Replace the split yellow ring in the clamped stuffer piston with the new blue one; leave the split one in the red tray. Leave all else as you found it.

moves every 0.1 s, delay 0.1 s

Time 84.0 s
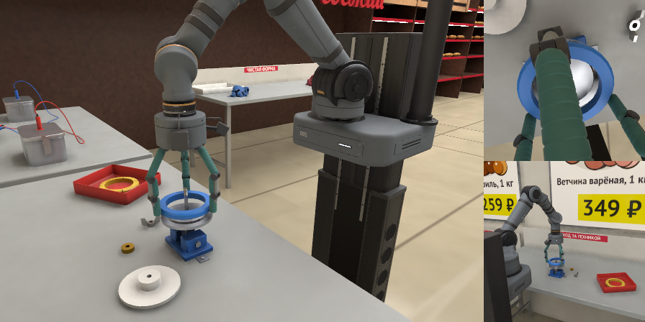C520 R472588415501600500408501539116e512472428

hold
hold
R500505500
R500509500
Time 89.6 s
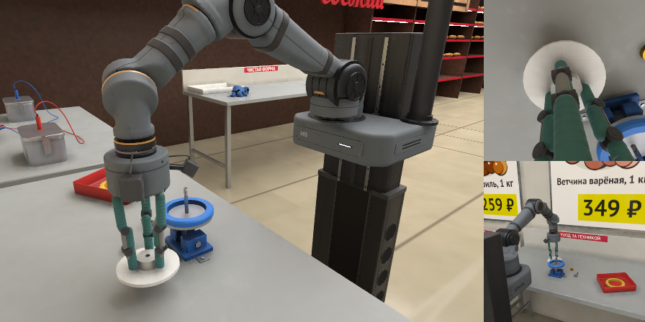C520 R459593380499600500408499539038e502490408

R505453514
R508457522
R511465532
R514475539
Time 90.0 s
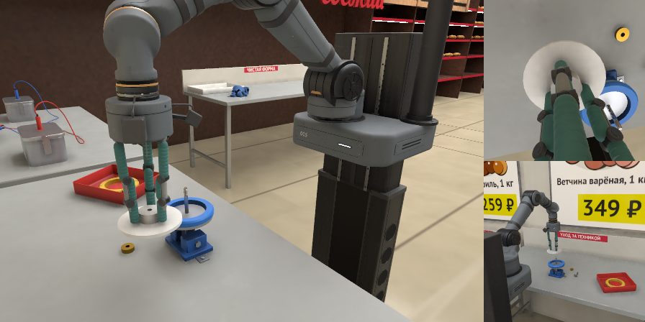C520 R461573386499600500408499539038e508477415

R516485543
R517493545
R516499542e517488519
R513503535
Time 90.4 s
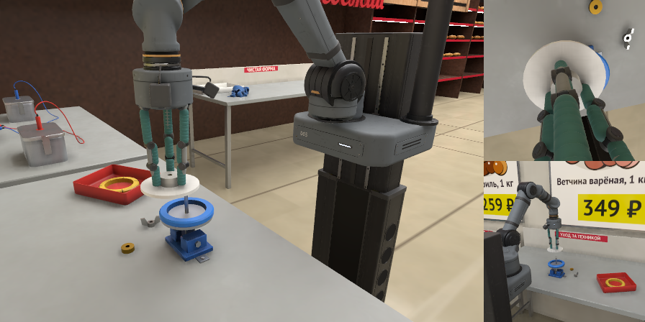C520 R468565404499600499408499539038e517466426

R509509523
R504514512
R501510504
hold
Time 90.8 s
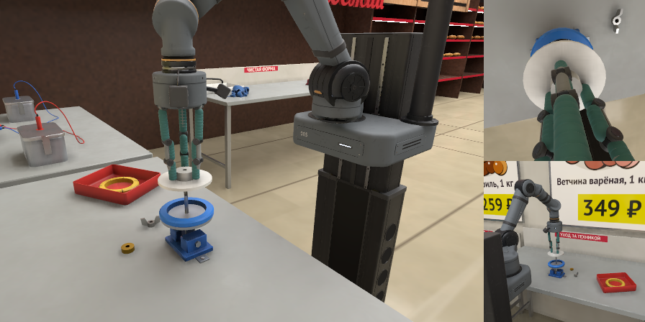C520 R472568415499600500408500539038e521465431

hold
R500502500
R499505500
R499506500
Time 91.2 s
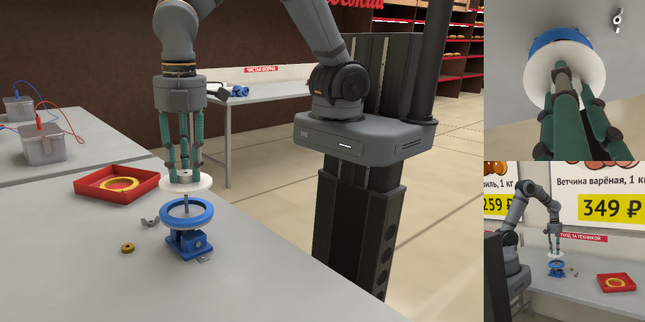C520 R472570415500600500408500539038e520465430

R500505500
R501503500
hold
hold
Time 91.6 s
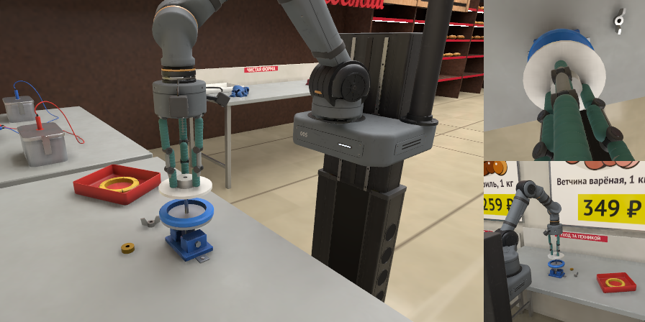C520 R472572415500600500408500539038e519466430

R500507500
R500514500
R500517500
R500517500
